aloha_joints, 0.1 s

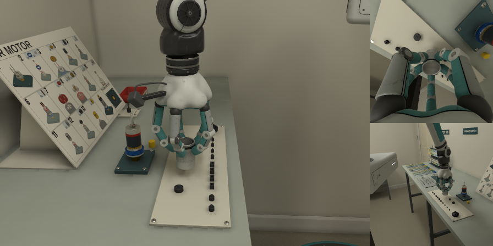R joints -47 51 101 -1 28 131, 416 388 926, 0 0 -100, 12 -99 1, 32, tips 0 -24 146, 23 -8 145, 14 20 146, -14 19 146, -23 -7 145. Torso joints 861. Camera 161 889 1212, 42 -82 -39, -90 -44 -3
[-0.829, 0.897, 1.758, -0.009, 0.486, 2.289, 0.21, 0.000, -0.024, 0.146, 0.023, -0.008, 0.145, 0.014, 0.020, 0.146, -0.014, 0.019, 0.146, -0.023, -0.007, 0.145, 0.861]

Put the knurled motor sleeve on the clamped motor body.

[-0.812, 0.868, 1.752, -0.001, 0.521, 1.899, 0.11, 0.000, -0.013, 0.140, 0.008, -0.002, 0.137, 0.004, 0.006, 0.137, -0.004, 0.005, 0.138, -0.008, -0.003, 0.138, 0.861]
